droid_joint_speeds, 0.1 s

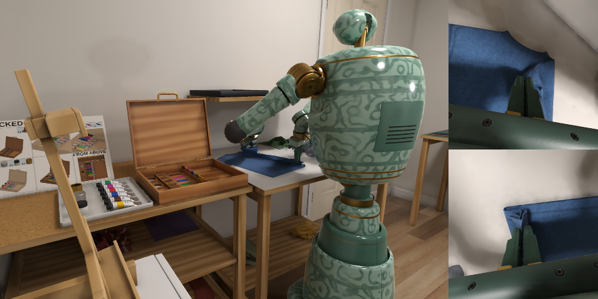R joints 95 -18 -121 99 -133 86 -107, 304 90 40, 23 -9 -97, -41 90 -18, 4. L joints 32 48 -46 108 33 -70 104, 553 276 59, 73 1 -69, 35 -86 36, 2. Torso joints 333. Base. Camera -828 829 397, 93 -30 -23, -30 -95 0

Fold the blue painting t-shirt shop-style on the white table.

[-0.03, -0.08, -0.05, -0.05, -0.03, 0.01, 0.04, 1.00, -0.12, 0.02, 0.00, -0.11, -0.20, 0.31, -0.02, 1.00, 0.000, 0.000, 0.000, 0.00]
